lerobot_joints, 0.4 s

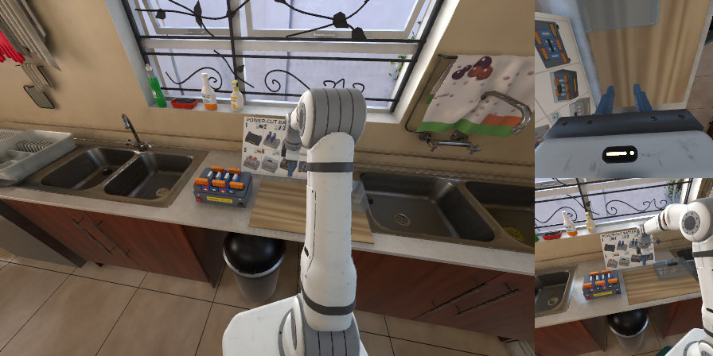R joints 14 29 92 0 59 100, 605 -137 154, 0 0 -100, -91 42 0, 34. Torso joints 533. Base. Camera 5 128 673, 73 -19 -66, -26 -97 0
{"j1.pos": 14.2, "j2.pos": 28.7, "j3.pos": 92.5, "j4.pos": 0.3, "j5.pos": 58.9, "j6.pos": 100.2, "grip.pos": 31, "t1.pos": 533.4, "forward.pos": 0.0, "left.pos": 0.0, "turn_left.pos": 0.0}

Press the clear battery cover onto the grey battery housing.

{"j1.pos": 26.5, "j2.pos": 28.3, "j3.pos": 94.7, "j4.pos": -0.1, "j5.pos": 57.1, "j6.pos": 88.2, "grip.pos": 31, "t1.pos": 533.3, "forward.pos": 0.2, "left.pos": 0.0, "turn_left.pos": 0.0}
